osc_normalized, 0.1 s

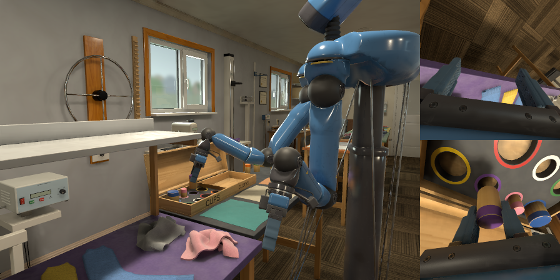R 629 -27 100, 32 13 -94, -37 93 0, 39. L 252 539 94, 20 37 -91, -4 93 37, 94. Base. Camera 236 1239 441, 23 -97 -12, -97 -23 -1

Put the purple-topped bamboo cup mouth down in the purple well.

[0.002, 0.002, -0.031, 0.000, 0.000, 0.000, 0.33, 0.000, 0.000, 0.000, 0.000, 0.000, 0.000, -1.00, 0.000, 0.000, 0.000]
